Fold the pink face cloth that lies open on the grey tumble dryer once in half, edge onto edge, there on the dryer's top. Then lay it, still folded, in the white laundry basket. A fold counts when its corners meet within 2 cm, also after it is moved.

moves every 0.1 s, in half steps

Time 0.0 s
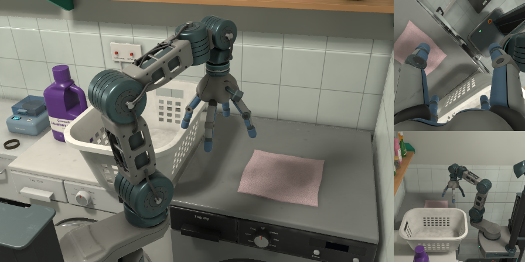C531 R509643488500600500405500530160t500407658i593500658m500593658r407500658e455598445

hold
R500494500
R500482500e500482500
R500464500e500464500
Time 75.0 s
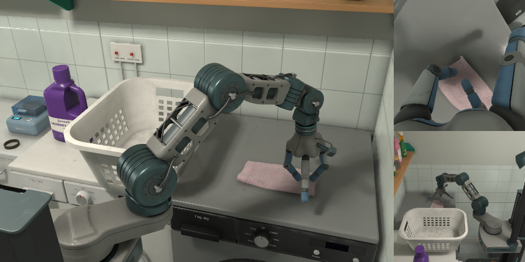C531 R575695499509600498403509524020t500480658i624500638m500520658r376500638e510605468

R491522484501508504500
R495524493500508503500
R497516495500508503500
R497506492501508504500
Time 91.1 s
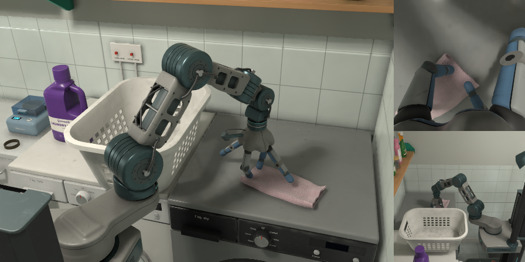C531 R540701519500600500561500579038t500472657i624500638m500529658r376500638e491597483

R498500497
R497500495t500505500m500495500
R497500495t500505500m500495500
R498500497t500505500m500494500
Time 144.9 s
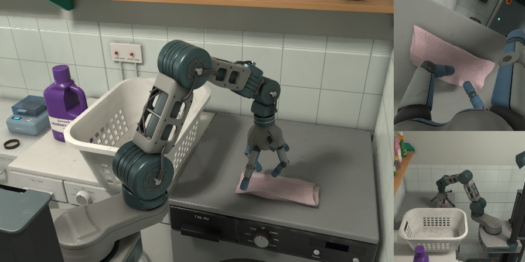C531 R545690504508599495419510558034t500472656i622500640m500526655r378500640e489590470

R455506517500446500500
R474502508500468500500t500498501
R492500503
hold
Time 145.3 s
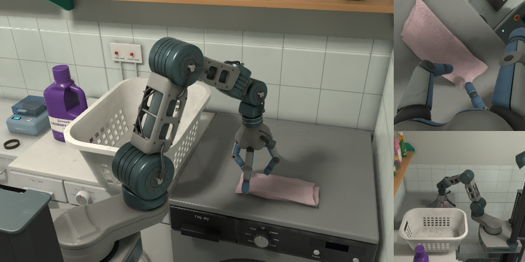C531 R539691506510599497407510535045t500468657i624500638m500532657r376500638e485588469

hold
R501512504500500500500
R501524509
R502526510
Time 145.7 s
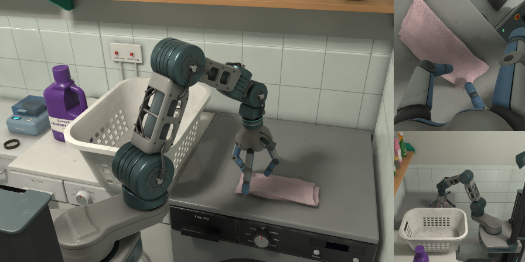C531 R539693507510599497407510535045t500468657i624500638m500532657r376500638e487589470

R504520509
R505516507
R506514505
R506514505
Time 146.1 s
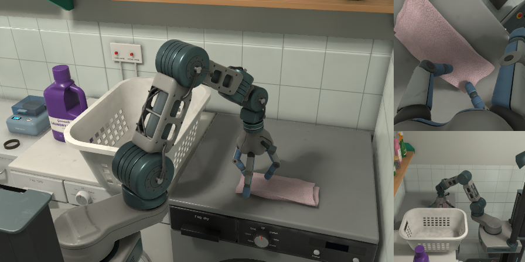C531 R540697509510599497407510535045t500468657i624500638m500532657r376500638e489591472

R506514505
R509510509
R508508511
R506504513
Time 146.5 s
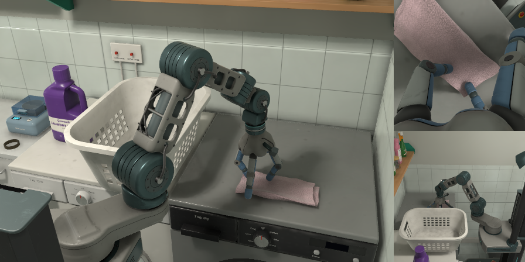C531 R542700510510599497407510535045t500468657i624500638m500532657r376500638e491593475

R506502513
R505500507
hold
hold
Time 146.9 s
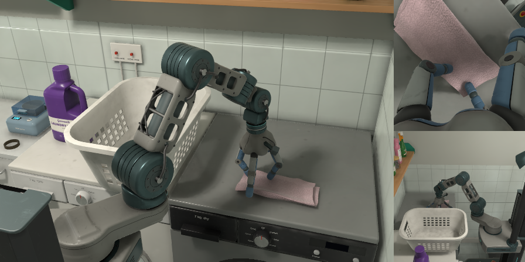C531 R542700512510599497407510535045t500468657i624500638m500532657r376500638e491594476

hold
R500486500m500501501
R498472504
R491472516
R482480527
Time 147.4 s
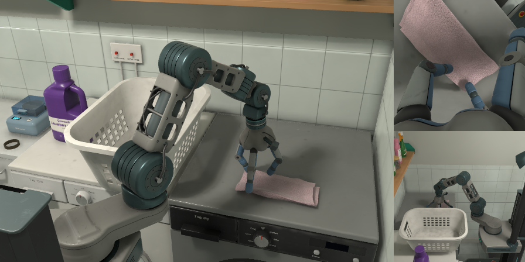C531 R542696513510599497407510535046t500468657i624500638m500533658r376500638e489593475

R478488535
R478492535m500499499
R486498522
R496500508
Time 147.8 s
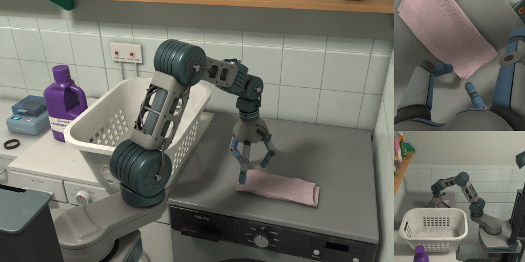C531 R538694520510599497407510535045t500468657i624500638m500532657r376500638e487593478

hold
hold
R494516499
R492530496
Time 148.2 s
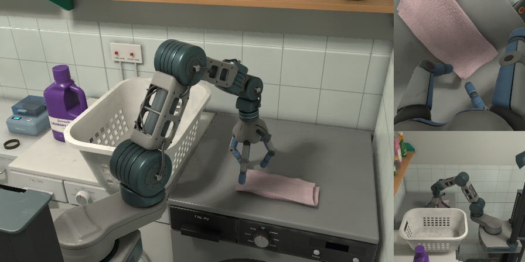C531 R537695520510599497407510535045t500468657i624500638m500532657r376500638e487593479

R492532496
R495526496
R498524497
R500522500
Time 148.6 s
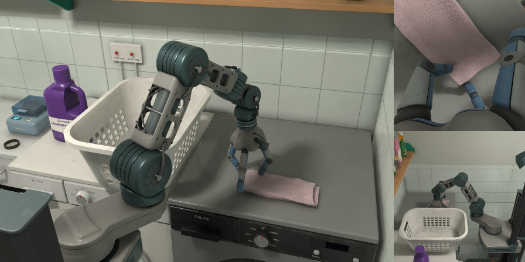C531 R536701519510599497407510535045t500468657i624500638m500532657r376500638e488594480

R500514500
Rm500501501
hold
Rt500501500
Rt500505500m500497501
hold
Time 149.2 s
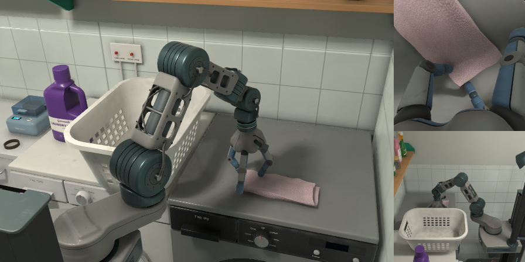C531 R536702519510599497407510535043t500469657i624500638m500531657r376500638e489595480

Rt500505500m500496501
Rt500505500m500496500
Rt500505500m500495500
Rt500505500m500495500
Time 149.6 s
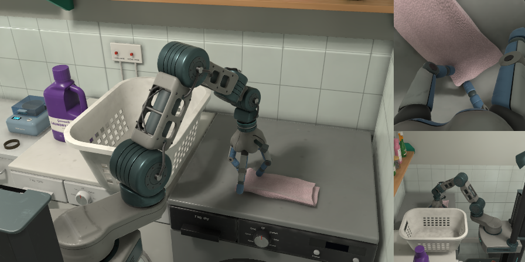C531 R536702519510599497407510535034t500474658i624500638m500527657r376500638e489595480

Rt500505500m500496500
Rt500505500m500496500
R498506501498500501500t500500499m500495500
Rt500499500m500495500
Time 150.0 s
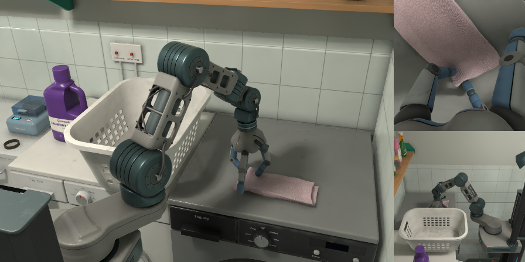C531 R537702519510599497407511535025t500478658i624500638m500522657r376500638e489595480

Rm500495500
Rm500495500
Rm500495500
Rm500495500
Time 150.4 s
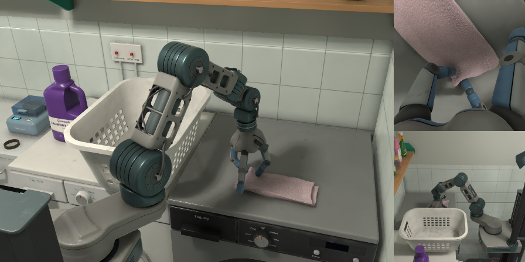C531 R536702519510599496407511535021t500477657i624500638m500517658r376500638e489595481

Rm500494500
Rm500494500
Rm500494499
Rm500493499
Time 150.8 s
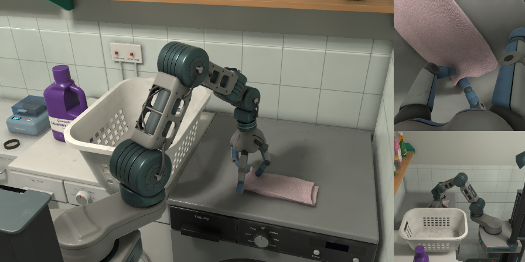C531 R536702519510599496407511535017t500477657i624500638m500513658r376500638e489595481

Rm500493499
hold
Rm500494500
Rm500494499
